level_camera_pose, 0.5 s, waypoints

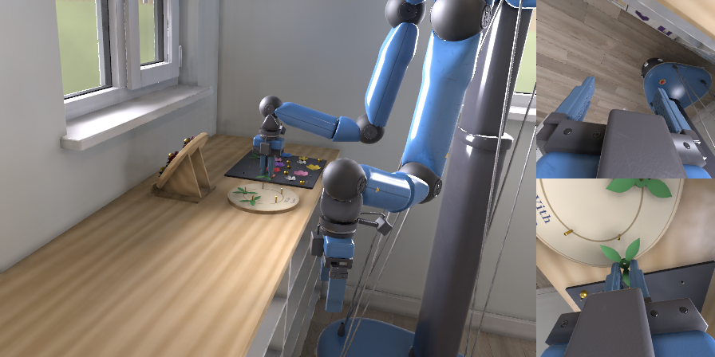R 29 548 1542, 0 100 0, -96 0 29, 15. L 150 510 795, 0 100 0, 0 0 100, 94. Base. Camera 603, 2 35 94, 100 -6 0
R507637636500600500404500529015 L537628449500600500500500600094 B500500500

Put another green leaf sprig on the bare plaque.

R512637608500600500410500456012
